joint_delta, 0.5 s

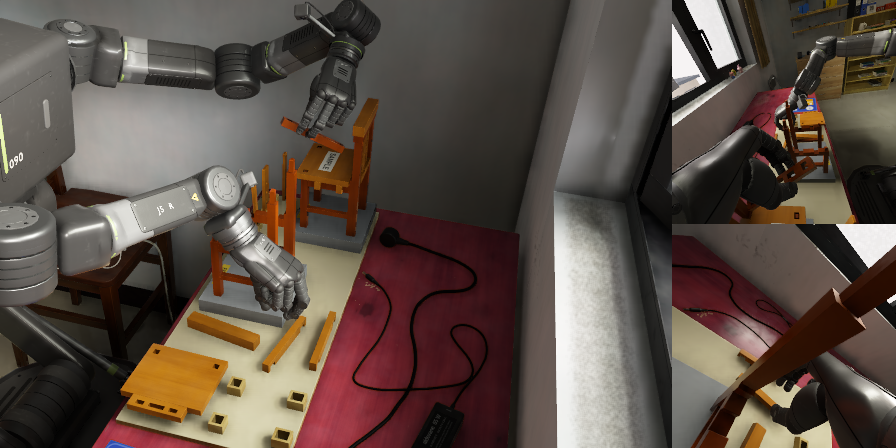R joints 100 29 -102 99 53 -72 83, 565 -84 97, 0 -2 -100, 100 -5 0, 25, tips 15 27 125, 23 67 125, 6 66 125, -10 41 66, -22 39 59. L joints 79 35 -34 68 106 -105 -24, 518 207 267, -38 -25 -89, -36 92 -11, 13, tips 14 -26 125, 24 -53 124, 5 -53 124, -10 -42 57, -20 -35 60. Torso joints 222. Base. Camera 830 -885 841, -18 80 -57, 97 25 5

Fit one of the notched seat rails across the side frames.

R449467490444454491575499t500499500m500500500r500500500l500500500 L501501501501501500501488t502483496i498508497m501509496r500500500l501500500
